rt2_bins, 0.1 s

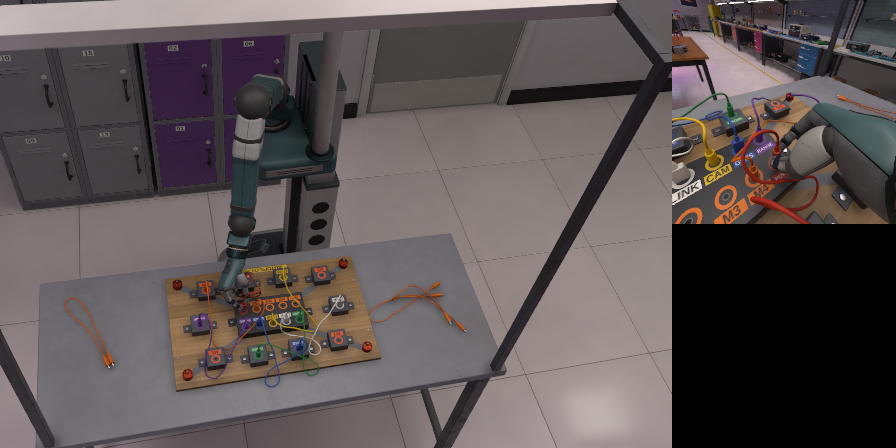R 251 552 70, -30 47 -83, 86 51 -2, 1, tips 14 34 124, 17 56 125, 6 44 65. Base. Camera 455 1681 1846, -24 -59 -77, -96 26 10

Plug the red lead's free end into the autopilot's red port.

0 128 128 128 128 128 128 255 128 128 128 128 128 128 128 128 128 128 128 128
